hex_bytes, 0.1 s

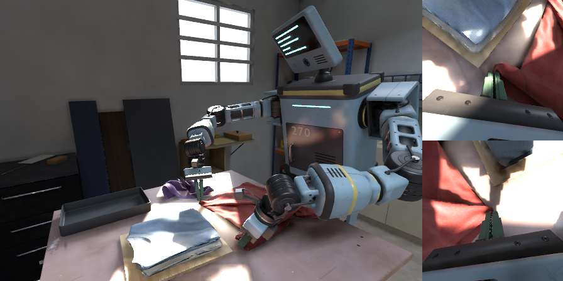R -52 419 806, 10 90 -42, -97 0 -24, 3. L 86 423 546, -39 87 31, 61 -1 79, 2. Base. Camera 1330, 0 22 98, 100 2 0

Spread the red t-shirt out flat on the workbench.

800800800800800800F37800800800800800800FBF800800800
